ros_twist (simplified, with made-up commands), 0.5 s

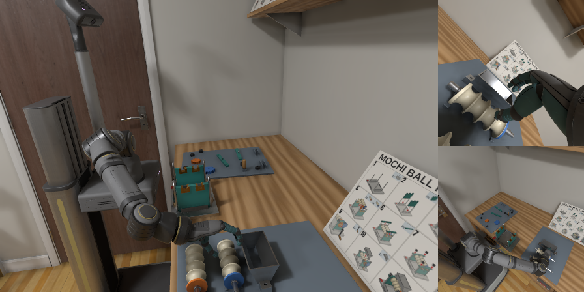R 405 -497 920, 48 0 -88, 88 1 48, 55, tips 13 6 105, 20 73 106, 6 73 106. Base. Camera 345 -1000 1391, 10 93 -37, 99 -13 -5

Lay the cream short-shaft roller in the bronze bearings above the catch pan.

twist: {linear: {x: -0.004, y: 0.007, z: -0.013}, angular: {x: 0.00, y: 0.00, z: 0.01}}
gripper: {position: 0.055}
thumb: {thumb_x: 0.000, thumb_y: 0.000, thumb_z: 0.000}
index: {index_x: 0.000, index_y: 0.000, index_z: 0.000}
middle: {middle_x: 0.000, middle_y: 0.000, middle_z: 0.000}
cmd_vel: {linear: {x: 0.000, y: 0.000}, angular: {z: 0.000}}
